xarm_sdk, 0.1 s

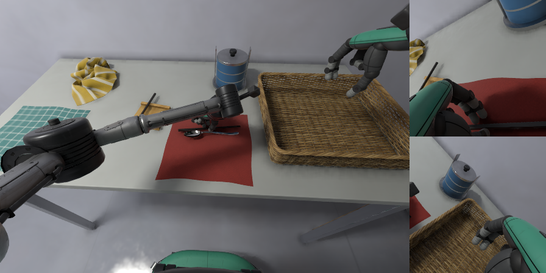R 488 -286 242, 0 0 -100, 96 26 0, 51, tips 15 14 124, 24 80 125, 6 80 126, -10 40 66, -22 39 60. L 539 17 18, 0 1 -100, -81 -58 -1, 13, tips 15 -33 124, 24 -61 125, 7 -61 126, -10 -40 66, -21 -39 60. Base. Head 3 46. Camera 125 4 489, 62 4 -79, 5 -100 -1
right.set_servo_cartesian([488.3, -285.9, 241.5, -180.0, -0.2, 105.2])
right.set_gripper_position(452)
right.move_thumb(15.2, 13.7, 124.4)
right.move_index(23.5, 79.8, 125.4)
right.move_middle(6.3, 79.8, 125.5)
right.move_ring(-9.6, 40.1, 65.6)
right.move_little(-21.7, 38.8, 59.7)
left.set_servo_cartesian([539.0, 16.6, 18.3, -179.7, 0.3, -54.5])
left.set_gripper_position(117)
left.move_thumb(15.1, -32.5, 124.4)
left.move_index(23.6, -60.8, 125.4)
left.move_middle(6.7, -60.7, 125.5)
left.move_ring(-9.7, -40.1, 65.9)
left.move_little(-21.4, -38.8, 59.5)
base.move(0.0, 0.0, 0.0)
head.move(3.0, 45.9)

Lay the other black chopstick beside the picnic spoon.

right.set_servo_cartesian([488.2, -285.8, 241.6, -180.0, -0.2, 105.3])
right.set_gripper_position(453)
right.move_thumb(15.3, 13.3, 124.4)
right.move_ring(-9.7, 40.4, 65.0)
right.move_little(-21.6, 39.3, 59.6)
left.set_servo_cartesian([539.1, 16.6, 22.6, -179.7, 0.3, -54.5])
left.set_gripper_position(121)
left.move_thumb(15.2, -32.6, 124.4)
left.move_index(23.9, -61.0, 125.2)
left.move_middle(6.7, -60.7, 125.6)
left.move_ring(-9.8, -40.0, 65.8)
left.move_little(-21.2, -38.8, 59.6)
